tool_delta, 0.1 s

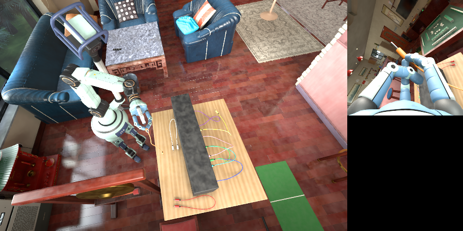R -193 642 328, 40 7 -91, -11 99 3, 14, tips 0 28 102, 7 4 146, -7 5 146. Base. Camera 1254, -8 86 51, 100 9 0

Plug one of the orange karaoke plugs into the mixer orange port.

R528490481504502500504t500500500i482498490m518499490
